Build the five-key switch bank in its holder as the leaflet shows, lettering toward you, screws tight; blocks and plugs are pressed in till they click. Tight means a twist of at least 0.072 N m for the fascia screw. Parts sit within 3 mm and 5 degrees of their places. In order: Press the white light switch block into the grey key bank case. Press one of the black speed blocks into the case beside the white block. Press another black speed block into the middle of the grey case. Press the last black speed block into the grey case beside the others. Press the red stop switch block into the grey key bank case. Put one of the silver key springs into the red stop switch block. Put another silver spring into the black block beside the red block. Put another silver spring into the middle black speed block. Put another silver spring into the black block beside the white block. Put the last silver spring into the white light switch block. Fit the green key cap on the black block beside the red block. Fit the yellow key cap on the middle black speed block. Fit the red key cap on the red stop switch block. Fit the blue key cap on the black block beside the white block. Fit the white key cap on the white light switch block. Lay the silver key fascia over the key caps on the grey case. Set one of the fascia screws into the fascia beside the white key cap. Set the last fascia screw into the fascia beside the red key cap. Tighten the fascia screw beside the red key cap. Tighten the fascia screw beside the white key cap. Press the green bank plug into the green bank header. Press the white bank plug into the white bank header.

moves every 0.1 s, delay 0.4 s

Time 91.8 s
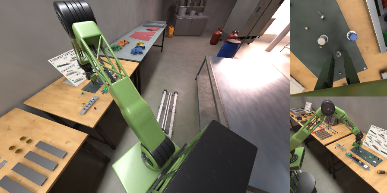C547 R370669442500600500584500446022e425523381

hold
hold
R499500500500500500486
hold
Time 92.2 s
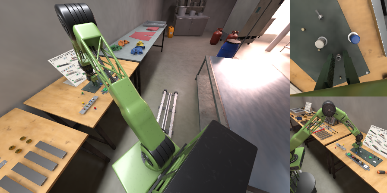C547 R370672442500600500584500446022e424525383

hold
hold
hold
hold
hold
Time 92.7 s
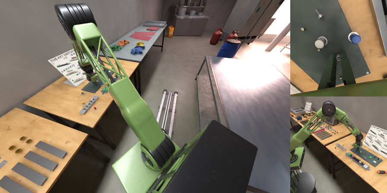C547 R370672442500600500584500446012e424525383

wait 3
R501499500
R503496500500501500500
R506491501500502500500
R514485503500505500500
R524481506499508500500
R535481509499511500500
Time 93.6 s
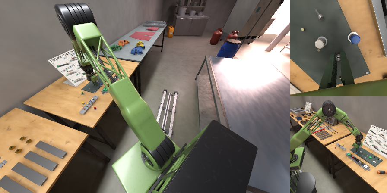C547 R370672442500600500584500446011e424525383

R542485511500514499500
R546489511500516499500
R547492511500516500500
R544495511500515500500
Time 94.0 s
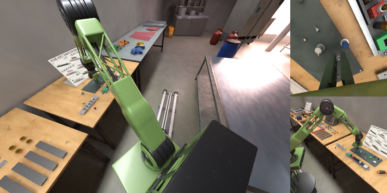C547 R378665444499600500579500438011e430520382

R538496508500513499500
R527499506500509499500
R516501504500505500500
R507500502500502500500
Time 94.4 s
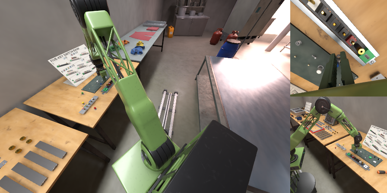C547 R400661449499600500561500421011e445512384

hold
R500500500
hold
hold
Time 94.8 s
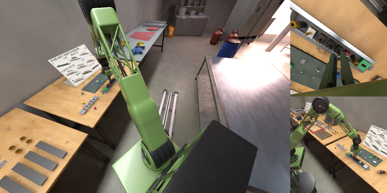C547 R408661451500600500553500415011e449511386

hold
R500501500
R500503500
R500506500
R500509500
R500511500
R500511500
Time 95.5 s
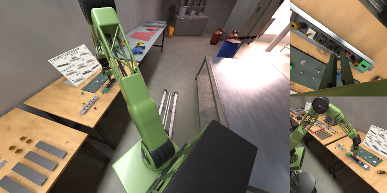C547 R408661451500600500553500415011e449511386

R500508500
R500505500
hold
hold
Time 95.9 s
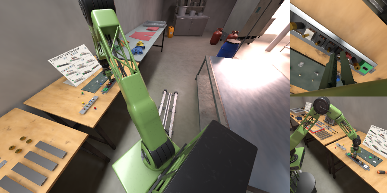C547 R408664451500600500553500415011e448513387

hold
R500500500500500500511
hold
hold
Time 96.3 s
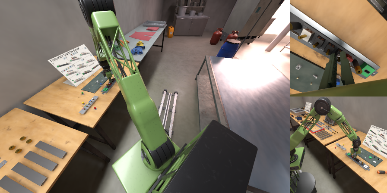C547 R408667451500600500553500415011e448514389

hold
R500497500
R500493500
R498486501500499500500
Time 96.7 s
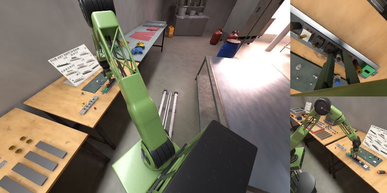C547 R408667451500600500553500415022e448514389

R495480504500496500500
R488480510500489500500
R478486519500480500500
R468494526500472500500
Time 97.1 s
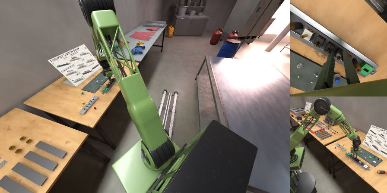C547 R408664451500600500553500415022e448514388

R462500530500466500500
R459503531500463500500
R459504531500462500500
R459504529501462501500
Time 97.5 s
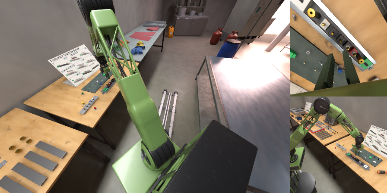C547 R399657458500600500574500433022e445515388

R459504527501462501500
R459504524501463500500
R460504523500463500500
R461505520500462500500
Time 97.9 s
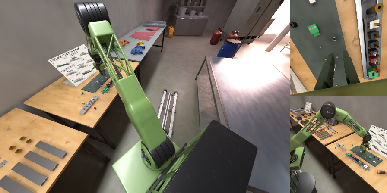C547 R384658470500600499597499476022e438524393

R462508519500462500500
R463513516501463501500
R466519515501465501500
R472519511500471500500
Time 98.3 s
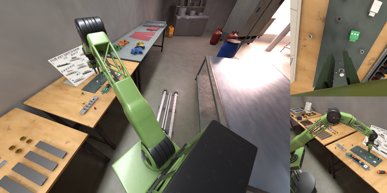C547 R366660480500600499595500531022e428538399

R480515507500479500500
R489508503501488501500
hold
hold
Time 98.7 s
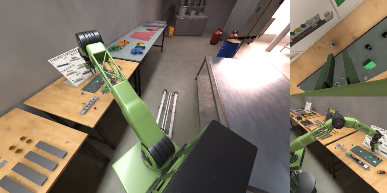C547 R351666487500600500566500575022e419554404

R501501501500500500500
hold
hold
hold
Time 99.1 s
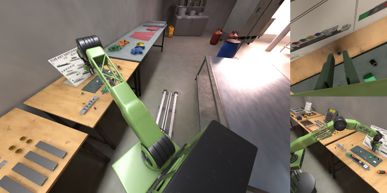C547 R347669488500600500554500584022e415561406

R500503500
R500506500
R500510500
R500511500
R500510500
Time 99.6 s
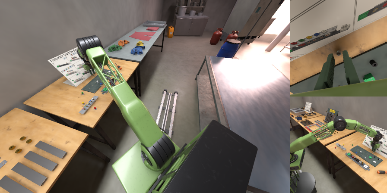C547 R347669489500600500554500584022e415561406

R500505500
R500502500
hold
R500500500
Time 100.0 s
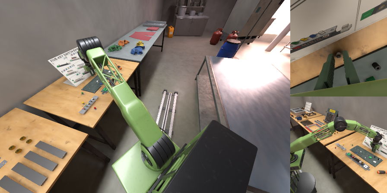C547 R347673488500600500554500584022e414563406

hold
hold
hold
R500500500500500500486
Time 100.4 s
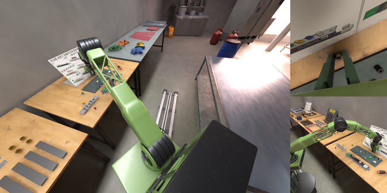C547 R347674488500600500554500584022e414563407

hold
hold
hold
hold
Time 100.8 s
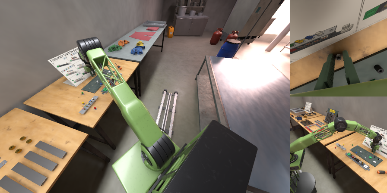C547 R347674488500600500554500584021e414563407

R500500500500500500497
R500500500500500500497
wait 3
R501497500
R502493499500501500500
R509486495500503500500
R520480490500506500500
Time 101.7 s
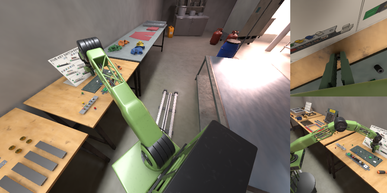C547 R347674488500600500554500584011e414563407

R532478484500509500500
R541481480499511500500
R547487477499513500500
R550491476500514500500
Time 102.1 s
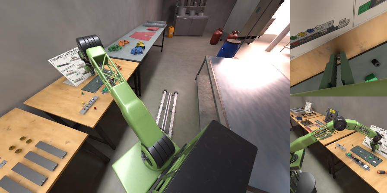C547 R350670487500600500556500583011e416560406

R551494475500514499500
R551496474499514499500
R551496475499515500500
R551495475500515500500
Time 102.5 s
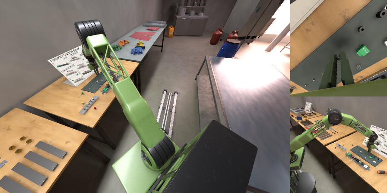C547 R368663478499600500570500571011e426541400

R549496476500514499500
R547497477499513499500
R538499482499510500500
R525500488500507500500
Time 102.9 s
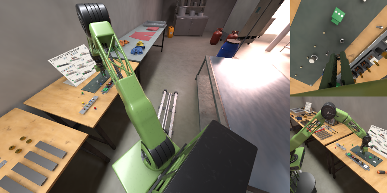C547 R390661468499600501584500555011e438525394

R513501493500504499500
hold
hold
hold
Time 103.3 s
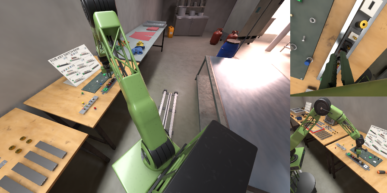C547 R408660458499600501592500539011e450514389

hold
R500501500499500500500
R500503500
R500507501
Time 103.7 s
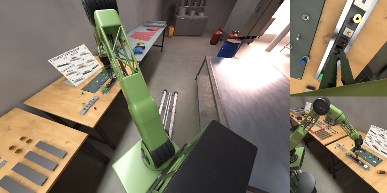C547 R410660458500600501593500537011e451513389

R500509500500500501500
R500511500
R500510500
R500508501
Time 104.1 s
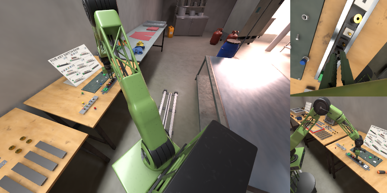C547 R410661458500600500593500537011e451514390

R500505500
hold
hold
hold
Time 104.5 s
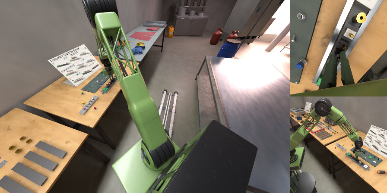C547 R410666458499600500593501537011e450516391

R500500500500500500511
hold
hold
hold
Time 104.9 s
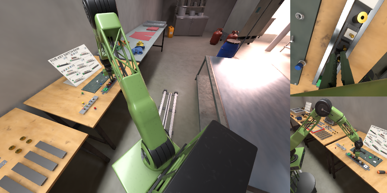C547 R410667458499600500593501537011e449516392

R500498500
R500493500
R499486502
R497479505500501500500
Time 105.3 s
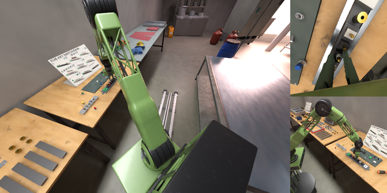C547 R410667458499600500593501537022e449516392

R492480513500503500500
R485486523500505500500
R478495534500507500500
R474500541500509500500
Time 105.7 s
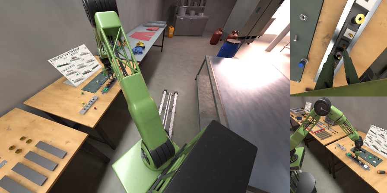C547 R409661459499600500593501537022e451514390

R472503545500510500500
R471505546500510500500
R471504546501509500500
R470505546501509500500
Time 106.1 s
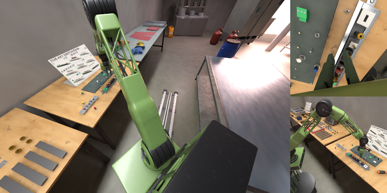C547 R401657472499600500596501527022e447521395

R470506546501510500500
R471508545500510500500
R473510543500509500500
R474515540501508500500
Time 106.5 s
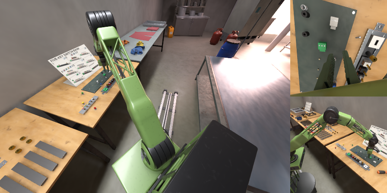C547 R388659492500600500599500514022e440537406

R479516532501507501500
R486513522501505501500
R493508512
R496504505
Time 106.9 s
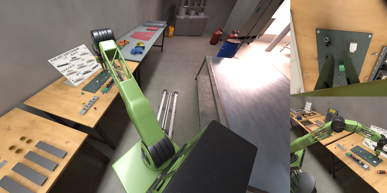C547 R378662508501600499600499501022e435553415

hold
hold
hold
R500503499
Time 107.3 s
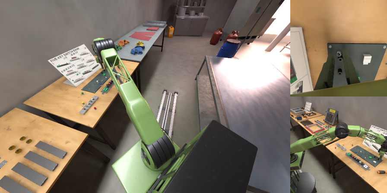C547 R373667516500600500600500495022e430570422

R501506499
R501510500
R501512500
R501510500
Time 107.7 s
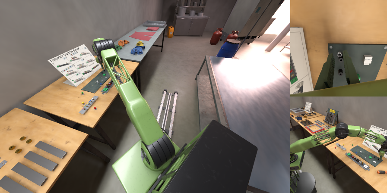C547 R373667516500600500600500495022e430570422

R500506500
R500503500
hold
hold
